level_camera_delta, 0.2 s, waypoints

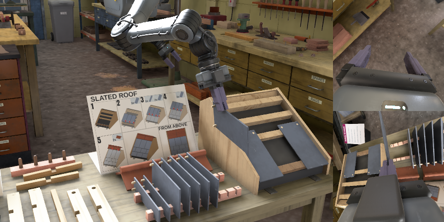R 180 391 1105, 31 91 -29, -91 19 -38, 4. L 63 531 2349, 66 74 -12, -44 25 -86, 94. Base. Camera 671, 0 35 94, 100 -1 0

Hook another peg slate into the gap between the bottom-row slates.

R538510508511503488496 L500500500 B500500500
